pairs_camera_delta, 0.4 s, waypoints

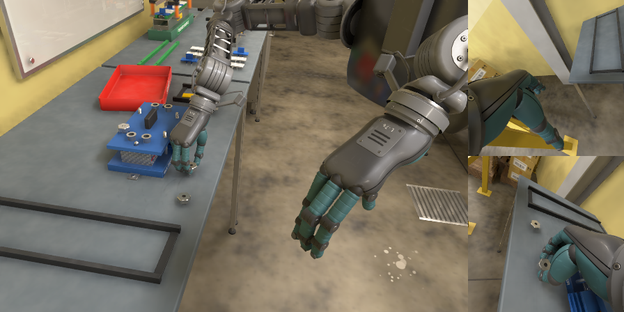R -105 22 874, -4 83 56, -59 43 -68, 21, tips 14 28 124, 24 64 125, 6 65 125, -10 43 56. L 130 77 443, -5 83 56, 85 -26 46, 96, tips 15 12 123, 21 -106 124, 4 -106 125, -12 -107 122. Base. Camera 533, 5 -83 -56

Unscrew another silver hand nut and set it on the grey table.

R: position x=+0 y=+5 z=+3 rotation rx=+0.0 ry=+0.1 rz=+0.1 grip=+7 thumb thumb_x=+0 thumb_y=-5 thumb_z=+0 index index_x=+0 index_y=+4 index_z=+0 middle middle_x=+0 middle_y=+5 middle_z=+0 ring ring_x=+0 ring_y=+0 ring_z=+0 | L: position x=+0 y=+0 z=+0 | base forward=+0 left=+0 turn_left=+0.0
